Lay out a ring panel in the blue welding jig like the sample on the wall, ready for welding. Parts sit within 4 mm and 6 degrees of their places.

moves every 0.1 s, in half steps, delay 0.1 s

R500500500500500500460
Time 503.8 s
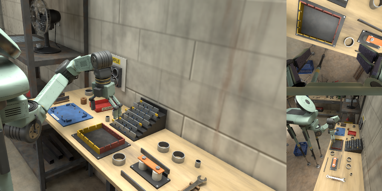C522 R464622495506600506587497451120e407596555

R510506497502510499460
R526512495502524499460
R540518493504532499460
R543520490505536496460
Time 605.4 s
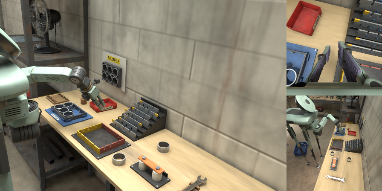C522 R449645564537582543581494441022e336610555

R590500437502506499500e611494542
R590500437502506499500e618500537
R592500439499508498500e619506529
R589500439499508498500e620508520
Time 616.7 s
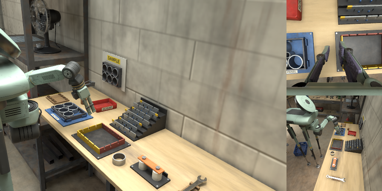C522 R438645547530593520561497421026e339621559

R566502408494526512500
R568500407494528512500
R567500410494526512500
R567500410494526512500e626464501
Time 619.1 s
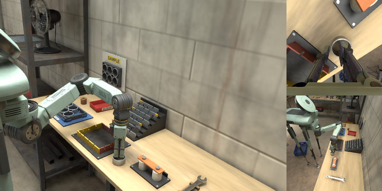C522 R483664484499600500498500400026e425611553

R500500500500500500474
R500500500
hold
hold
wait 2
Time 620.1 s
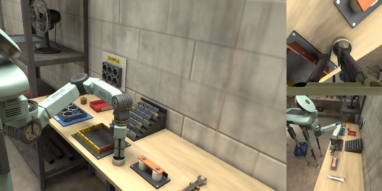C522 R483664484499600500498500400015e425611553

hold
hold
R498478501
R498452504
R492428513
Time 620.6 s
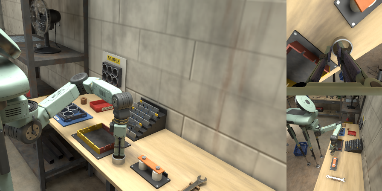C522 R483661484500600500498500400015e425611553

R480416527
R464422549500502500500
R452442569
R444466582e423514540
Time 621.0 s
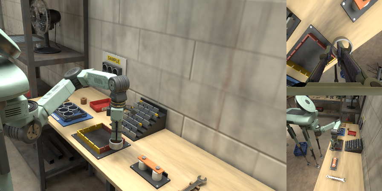C522 R477645492500600500498500400015e418604554

R439486588
R437496590501502502500e401512534
R437500590e390496523
R435500591e389504518
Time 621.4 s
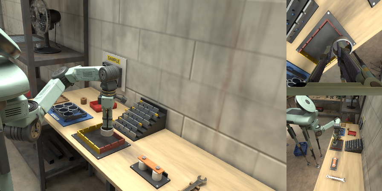C522 R464642511500600500497500400015e399607563

R438500591e389500508
R440500590e393500500
R438500591500502500500e390494490
R435500591e403504487
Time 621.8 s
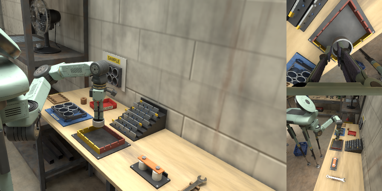C522 R451642531500600500496500400015e375608565

R437500590e410502483
R437500590e415498476
R438498591501502502500e420490470
R437498592e429490468
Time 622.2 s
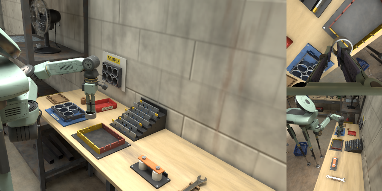C522 R437642550500600500495500400015e354608561

R438500591e442504476
R439500588e449502476
R439504588e455494474
R439512588500502500500e460504480
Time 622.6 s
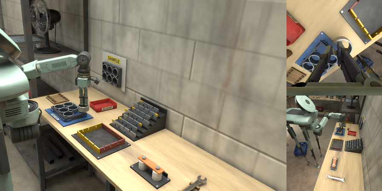C522 R424642570500600499495499400015e340608556

R444524582
R456544565e475524494
R473554540e479506488
R487536520e486492488
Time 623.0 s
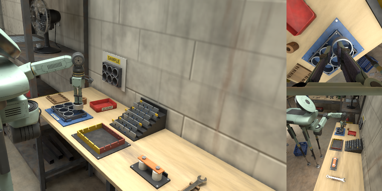C522 R413649586500600499494499400015e333611553

hold
R502500499
hold
hold
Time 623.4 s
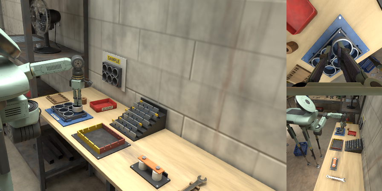C522 R412652587500600500494500400015e331610551

hold
R500500503
R502500506498500501500
R501506504
R501512502
R500514500
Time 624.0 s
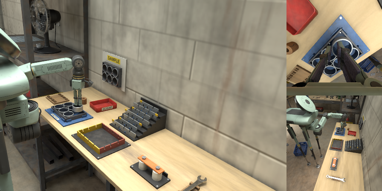C522 R412653588499600499494499400015e332610552

R500514500
R500514500
R500516500
R500516500
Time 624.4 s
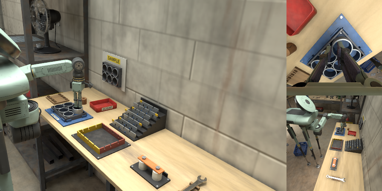C522 R412656588499600499494499400015e332612552

R500518500
R500518500
R500516500
R499510498
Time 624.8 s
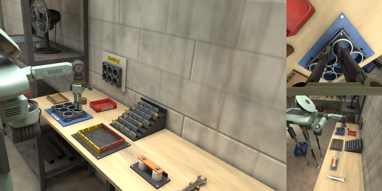C522 R412660588499600499494499400015e331614552

R499506498
R500504500
hold
hold
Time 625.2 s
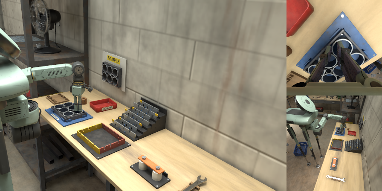C522 R412662588499600499494499400015e331614552

R500500500500500500510
R500500500500500500507
hold
hold
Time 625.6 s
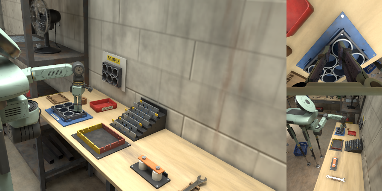C522 R412662588499600499494499400022e331614553

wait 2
R500480500500500500540
R500458500500498497540
R502444499500490487540
R500438497500482480540
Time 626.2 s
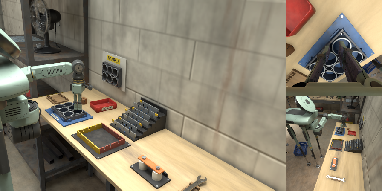C522 R412658588500600499494499400027e331613552

R499436496501478474540
R500434493502476473540
R500438490502476473540
R500438490504476475540
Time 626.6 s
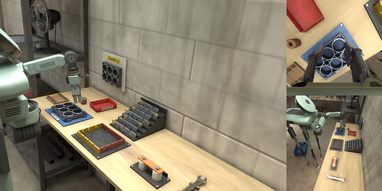C522 R412644587518598502510500400061e325611547

R498440491505478476540
R498444491504480479540
R500466493502488486533
hold
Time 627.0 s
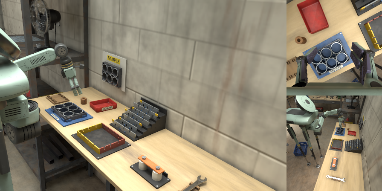C522 R412631585534594509526500404096e318611541

R501500502
R501500502500500500500
R500500500
hold
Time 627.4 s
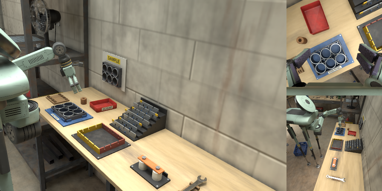C522 R412629584536593510528500404120e318611540

hold
hold
hold
hold
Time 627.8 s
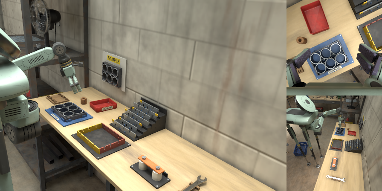C522 R412630584536593510528500404120e318611540

hold
hold
hold
hold
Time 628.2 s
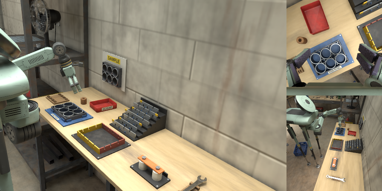C522 R412630584536593510528500404120e318611540

done
